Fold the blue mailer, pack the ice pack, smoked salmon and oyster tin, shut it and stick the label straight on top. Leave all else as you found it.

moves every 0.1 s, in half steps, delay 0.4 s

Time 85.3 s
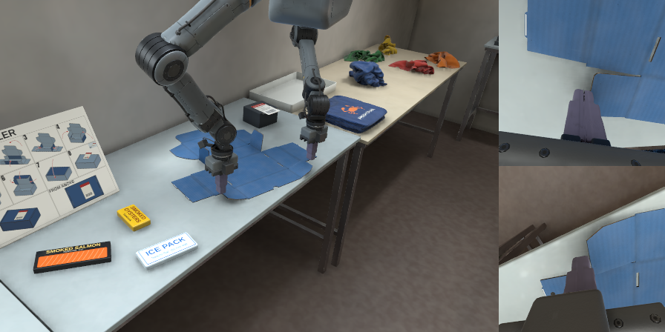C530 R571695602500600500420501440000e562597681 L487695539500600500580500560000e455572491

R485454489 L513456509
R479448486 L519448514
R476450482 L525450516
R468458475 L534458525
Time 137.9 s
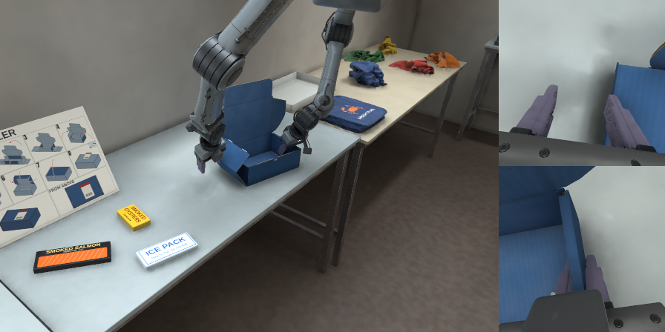C530 R545699618470587539579500561013e589586650 L479686571497587549575470558062e488570485

L553508539498500502500
L541510532495500506500
L528514521491500513500
L517520510484500521500
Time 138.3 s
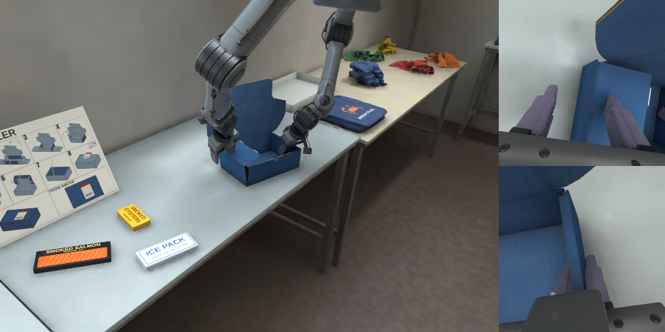C530 R545699618470587539579500561013e589586650 L490682579499586551574466558062e490572486

L510528505482500524500
L500532498482500524462
L495536493482500522500
L487534489486500519500
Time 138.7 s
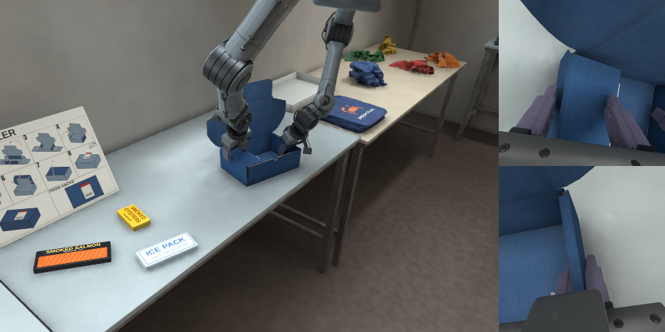C530 R545699618470587539579500561013e589586650 L499684587495588548576472559063e494576492

L477530484493500509500
L483528484
L491532491
L493534491
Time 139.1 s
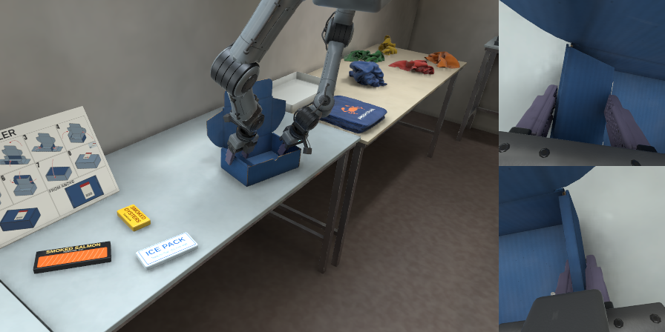C530 R545699618470587539579500561013e589586650 L499691587479591535579495561057e498580501

L493524491
L493512491498500502490
L493510491500500502490
L493510493502500502490
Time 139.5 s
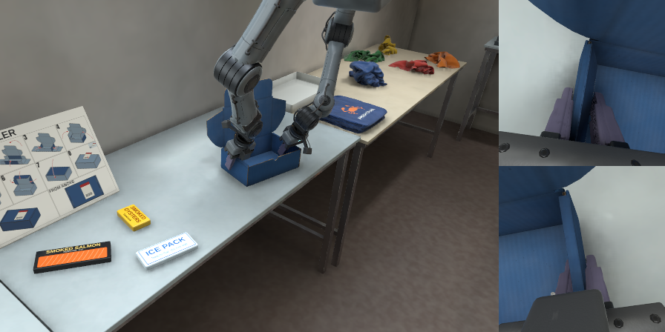C530 R545699618470587539579500561013e589586650 L496697585476591533579499561026e499581504

hold
L496508496504502502491
L498508498504502504491
L498508498504502504492
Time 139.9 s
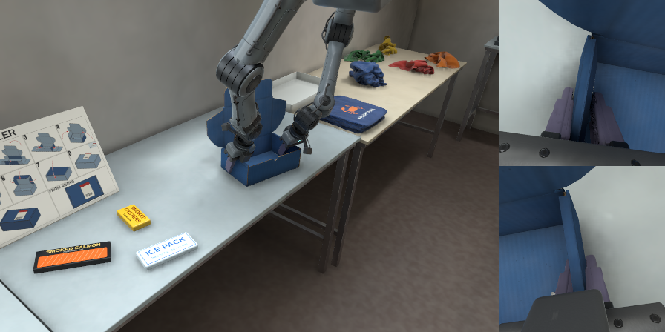C530 R545699618470587539579500561013e589586650 L496698584476592531579500561025e500582505

L500508498504502502493
L500508498502502502493
hold
hold
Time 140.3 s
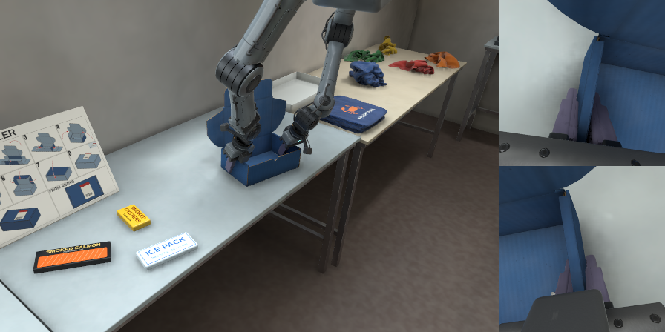C530 R545699618470587539579500561013e589586650 L495698584476592531579500562015e500582505

hold
hold
hold
hold
